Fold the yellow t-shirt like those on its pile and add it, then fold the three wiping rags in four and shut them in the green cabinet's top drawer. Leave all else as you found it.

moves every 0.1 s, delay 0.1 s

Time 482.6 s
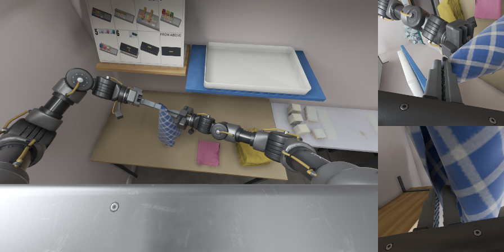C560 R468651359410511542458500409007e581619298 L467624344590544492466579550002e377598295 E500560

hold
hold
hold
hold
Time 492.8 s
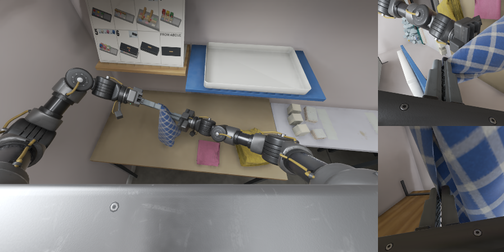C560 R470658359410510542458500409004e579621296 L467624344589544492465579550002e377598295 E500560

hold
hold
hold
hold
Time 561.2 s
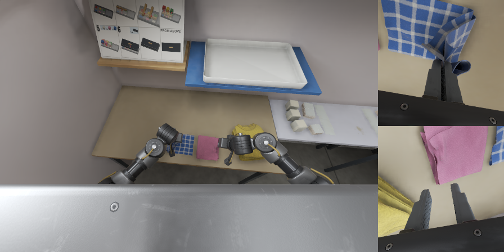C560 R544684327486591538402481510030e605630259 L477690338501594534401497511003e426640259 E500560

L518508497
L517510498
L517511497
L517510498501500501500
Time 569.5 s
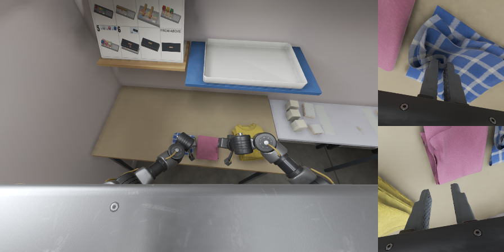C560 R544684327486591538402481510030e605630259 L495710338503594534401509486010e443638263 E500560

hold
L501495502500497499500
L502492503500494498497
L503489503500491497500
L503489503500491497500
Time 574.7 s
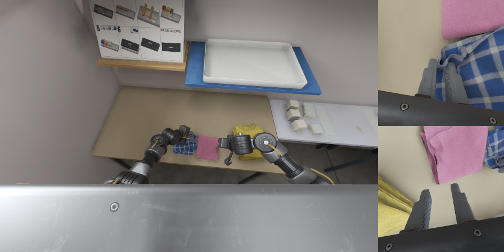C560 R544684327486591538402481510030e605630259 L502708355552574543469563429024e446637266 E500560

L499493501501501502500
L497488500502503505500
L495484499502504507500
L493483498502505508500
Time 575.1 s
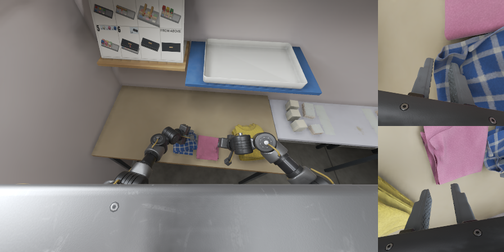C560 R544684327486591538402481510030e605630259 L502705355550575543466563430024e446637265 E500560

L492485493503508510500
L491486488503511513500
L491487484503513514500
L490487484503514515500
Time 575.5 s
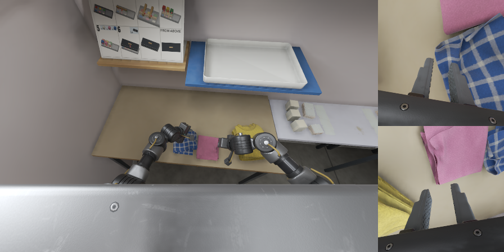C560 R544684327486591538402481510030e605630259 L499700353545579542452560436024e442639263 E500560

L489487484504515515500
L489487484504515515500
L490487484503514515500e481500501
L490488484503514516500
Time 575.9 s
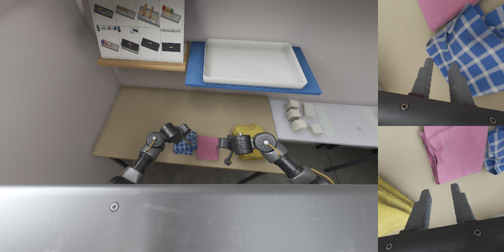C560 R544684327486591538402481510030e605630260 L495694347536585538430552450024e436640261 E500560

L490487485503514516500
L490487484503514515500
L490486485503514515500
L490487485503513514500
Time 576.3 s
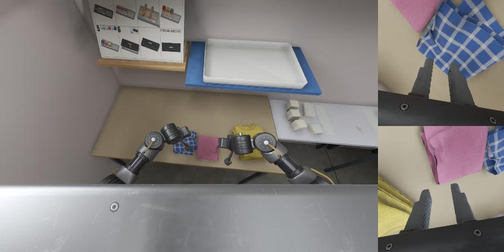C560 R544684327486591538402481510030e605630259 L492690341525590536413537466024e430639262 E500560

L493491491502509510500
hold
hold
L500500500
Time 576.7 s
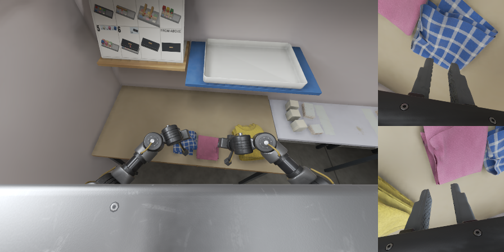C560 R544684327486591538402481510030e605630260 L489686337517592536406526479024e426639263 E500560

hold
L501501499500504501510
L504502498501511502500
L506504497502517503500
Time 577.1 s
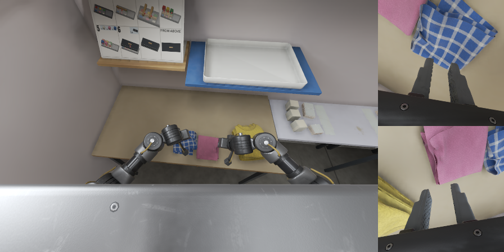C560 R544684327486591538402481510030e605630259 L489686337517592536405525479024e426639263 E500560

L507504497502520504500
L506504497501521504500
L506503497501520504500
L506504496501520504500
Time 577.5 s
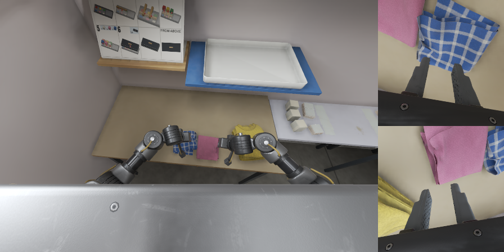C560 R544684327486591538402481510030e605630259 L491688336521592534402521503034e427638264 E500560

L507504496502520504500e498496512
L507505496502520504500
L506504497502520503500
L506504496501520503500
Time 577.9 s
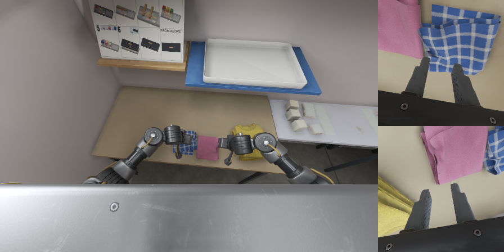C560 R544684327486591538402481510030e605630259 L494689334524592529406515532034e426637269 E500560

L506504497501521504500
L506504496501521504500
L506505496501520504500
L507505497502520503500
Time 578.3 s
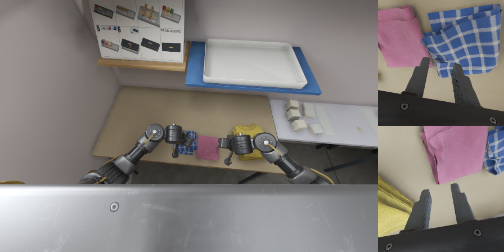C560 R544684327486591538402481510030e605630260 L496691333527593524416510553034e427636273 E500560

L508507499502520502500
L508508501502520501500
L508509501501520501500
L508509501502521501500
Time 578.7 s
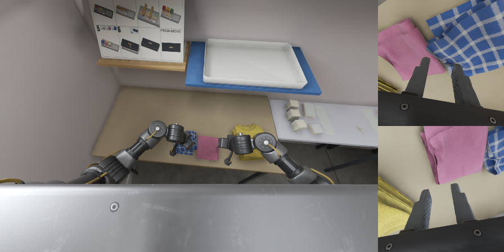C560 R544684327486591538402481510030e605630259 L499693333530593519432506573034e427633278 E500560

L509509501502521501500
L508509501502520501500
L509508501501520501500
L508509500501521501500
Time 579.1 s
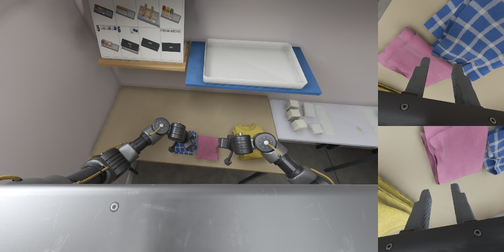C560 R544684327486591538402481510030e605630259 L502697333533594513454503589034e428630284 E500560

L508509501502521500500
L508509500502520500500
L508509500502520501500
L507507501501516501500
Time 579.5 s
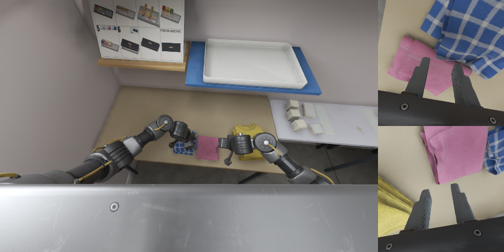C560 R544684327486591538402481510030e605630259 L505700333535594506480501598034e431627290 E500560

hold
L501501500500503500500
hold
hold
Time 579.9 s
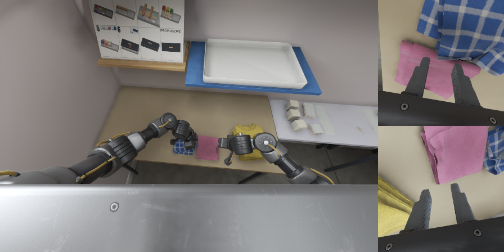C560 R544684327486591538402481510030e605630259 L507702333534594502494500600034e434624294 E500560

hold
hold
L501506500501501501500
L501511500501503501500
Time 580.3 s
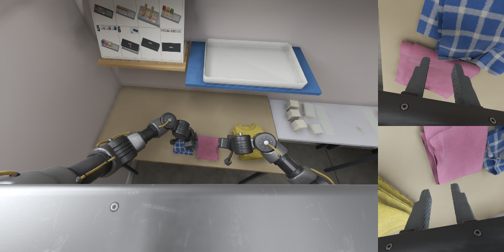C560 R544684327486591538402481510030e605630259 L507702333534594502494500600034e435624294 E500560

L501514500501504502500
L500514501501503502500
L501514500502503502500
L500514500502503502500
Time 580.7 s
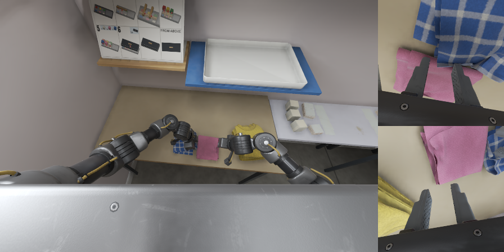C560 R544684327486591538402481510030e605630259 L507707334532595502498498600034e438624294 E500560

L500512500
L500510501
L500508500
L500507500
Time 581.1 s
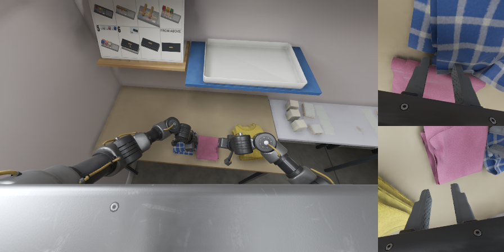C560 R544684327486591538402481510030e605630259 L507712334531595503501497600034e440623294 E500560

hold
hold
hold
hold
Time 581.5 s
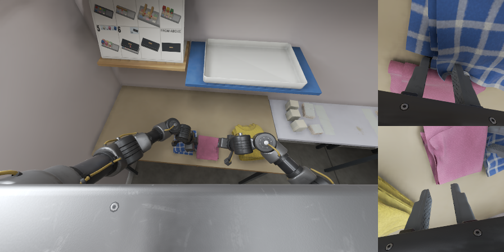C560 R544684327486591538402481510030e605630260 L507713334531595503501496600034e440623294 E500560

L500503499499500500497
L500503500499500500496
L500502501499500500508
L500503502499500500497
L500502502
L500502504
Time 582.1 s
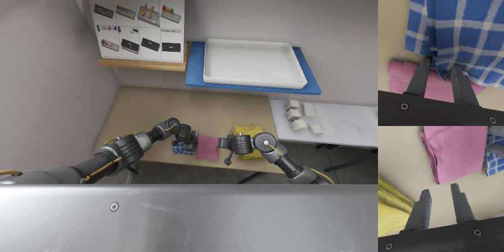C560 R544684327486591538402481510030e605630260 L508713335531595503501497600031e441623295 E500560

L500503504500500500497
L499502504
L499502504500500500497
L499502504
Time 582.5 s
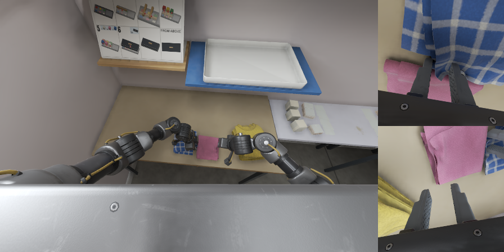C560 R544684327486591538402481510030e605630260 L508713336531595503501496600022e442622296 E500560

L499502504499500500497
hold
L499502502500500500497
hold
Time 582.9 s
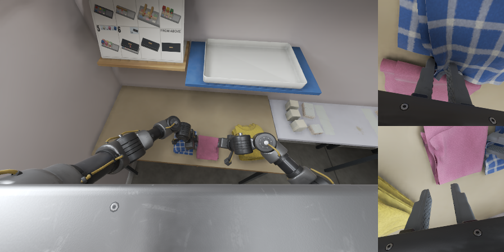C560 R544684327486591538402481510030e605630260 L508713337532595502501497600019e443622297 E500560

L499503500500500501497
hold
L499502499499500501497
hold
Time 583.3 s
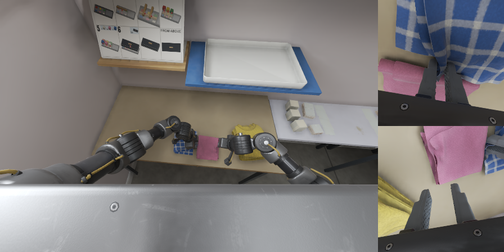C560 R544684327486591538402481510030e605630260 L508713337531595503501497600013e443621297 E500560

L499503499499500500497
hold
hold
L499503499500500500497
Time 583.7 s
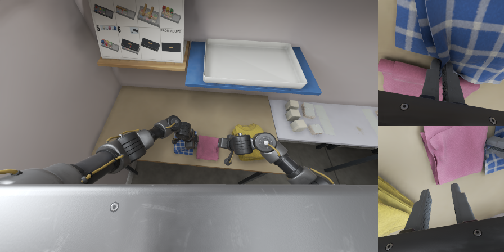C560 R544684327486591538402481510030e605630260 L508713337531595502501497600007e443621297 E500560

hold
hold
hold
hold
hold
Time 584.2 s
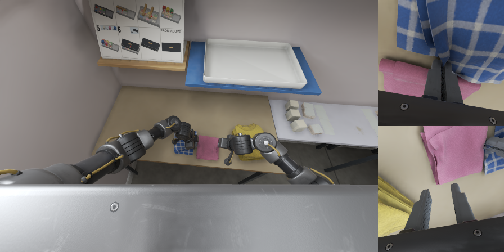C560 R544684327486591538402481510030e605630260 L508713337532595502501497600003e443621297 E500560

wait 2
L498498500
L497494499
L496491499500499501490
L498489498
L498489498500500500500
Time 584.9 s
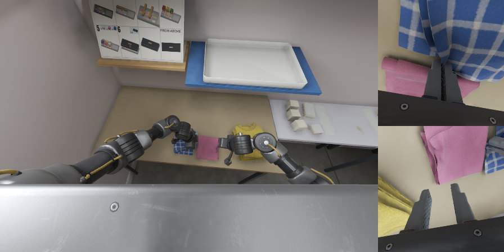C560 R544684327486591538402481510030e605630259 L507711336531595503501497600003e440622296 E500560

L498489497
L495490497500501500500
L493492495501502500500
L491494494502502500500
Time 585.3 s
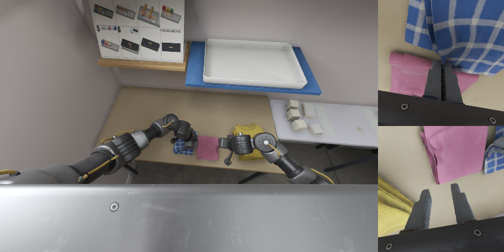C560 R544684327486591538402481510030e605630260 L506707336531595503501497600003e437623296 E500560

L492495493502502500500
L492494493502502500500
L492494494502503500500
L491494494502503500500
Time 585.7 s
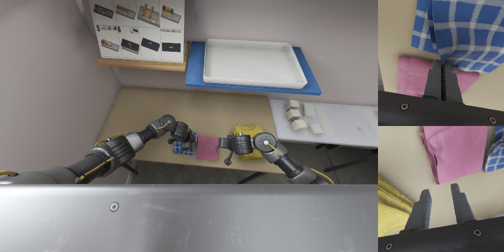C560 R544684327486591538402481510030e605630260 L503704333531595505504494600003e431625293 E500560

L491495494502503500500
L490497494502503500500
L489500494502503500500
L489502493502503500500
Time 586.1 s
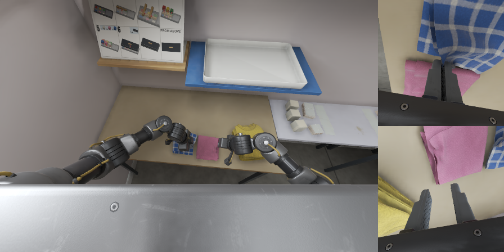C560 R544684327486591538402481510030e605630259 L500703331531595506508491599003e427625292 E500560

L490503494502503500500
L497506496502502500500
L503509498
L508512498
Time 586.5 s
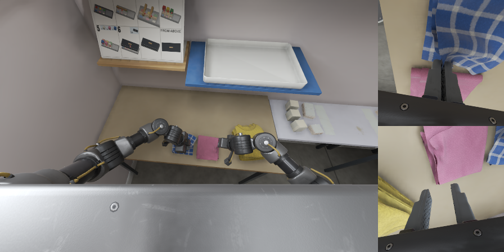C560 R544684327486591538402481510030e605630260 L497704329531595507511489599003e423626290 E500560

L509511498
L506507499
L503503499
hold
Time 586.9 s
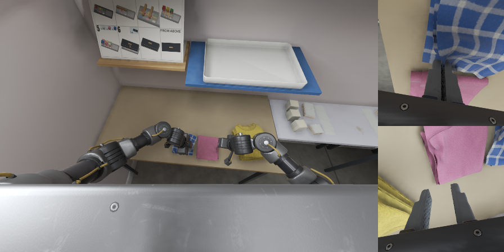C560 R544684327486591538402481510030e605630259 L499708328531595507511488599003e425627289 E500560

hold
hold
L501503501502500502500
L502505502504500503500
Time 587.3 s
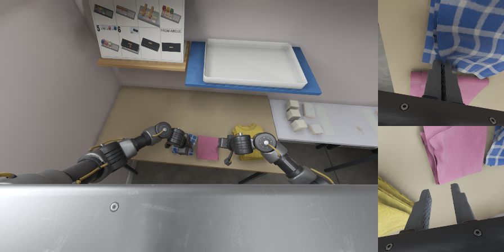C560 R544684327486591538402481510030e605630259 L499708328531595508511488599003e426627289 E500560

hold
L501502501
hold
L500500500
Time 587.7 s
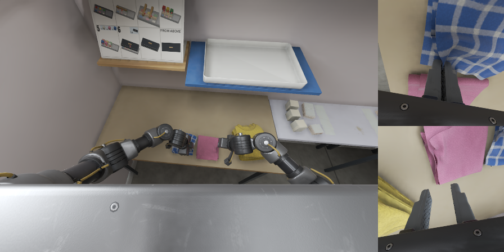C560 R544684327486591538402481510030e605630260 L500709329529595511511485598003e426627289 E500560

hold
L500499497500500500521
L499500492
L499500487
L498500485
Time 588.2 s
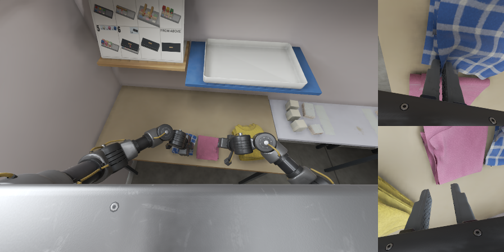C560 R544684327486591538402481510030e605630259 L500709328529595511511485598013e426628288 E500560

L499496487500499500500
L499490492500498500500
L499485497501496500500
L498484499501496500500e493499500
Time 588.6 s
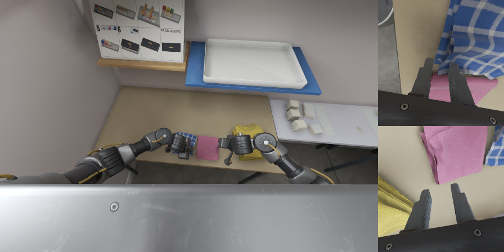C560 R544684327486591538402481510030e605630260 L499707323529595512510485598024e423629285 E500560

L498485500500493499500
L499487503499488499500
L499489505498482498500
L499490505498480498500
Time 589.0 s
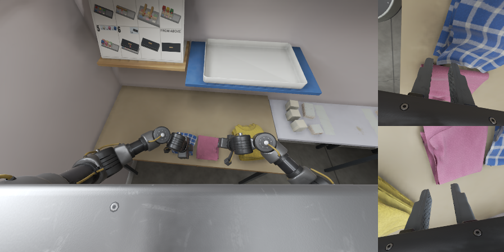C560 R544684327486591538402481510030e605630259 L499702323528595514501485599024e421629284 E500560

L499490505498480498500
L499490505498481499500
L499490505498481499500
L498490505499480498500
